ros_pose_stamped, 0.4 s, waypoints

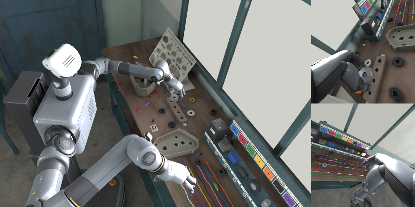R 517 -299 450, 0 0 -100, 100 0 0, 96, tips 17 -13 122, 29 106 123, 6 107 125, -18 107 121. L 527 413 124, 2 0 -100, -98 20 -2, 47, tips 16 -11 124, 26 -76 125, 6 -75 125, -14 -42 56. Base. Camera 451 -707 1303, -2 66 -75, 99 9 5
right_pose: {position: {x: 0.5166, y: -0.2992, z: 0.4503}, orientation: {x: -0.707, y: -0.707, z: 0.000, w: 0.001}}
right_gripper: {position: 0.0960}
right_thumb: {thumb_x: 0.0168, thumb_y: -0.0127, thumb_z: 0.1219}
right_index: {index_x: 0.0291, index_y: 0.1060, index_z: 0.1235}
right_middle: {middle_x: 0.0056, middle_y: 0.1070, middle_z: 0.1246}
right_ring: {ring_x: -0.0180, ring_y: 0.1068, ring_z: 0.1211}
left_pose: {position: {x: 0.5274, y: 0.4125, z: 0.1245}, orientation: {x: -0.634, y: 0.773, z: -0.005, w: 0.006}}
left_gripper: {position: 0.0475}
left_thumb: {thumb_x: 0.0161, thumb_y: -0.0113, thumb_z: 0.1236}
left_index: {index_x: 0.0262, index_y: -0.0757, index_z: 0.1248}
left_middle: {middle_x: 0.0056, middle_y: -0.0747, middle_z: 0.1247}
left_ring: {ring_x: -0.0135, ring_y: -0.0422, ring_z: 0.0562}
base: {forward: 0.0000, left: 0.0000, turn_left: 0.000}

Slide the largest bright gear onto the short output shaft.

right_pose: {position: {x: 0.5168, y: -0.2995, z: 0.4501}, orientation: {x: -0.707, y: -0.707, z: 0.000, w: 0.000}}
left_pose: {position: {x: 0.4231, y: 0.5020, z: 0.1779}, orientation: {x: -0.637, y: 0.771, z: -0.002, w: 0.003}}
left_gripper: {position: 0.0329}
left_thumb: {thumb_x: 0.0171, thumb_y: -0.0260, thumb_z: 0.1223}
left_index: {index_x: 0.0252, index_y: -0.0690, index_z: 0.1239}
left_middle: {middle_x: 0.0056, middle_y: -0.0679, middle_z: 0.1235}
left_ring: {ring_x: -0.0134, ring_y: -0.0422, ring_z: 0.0561}
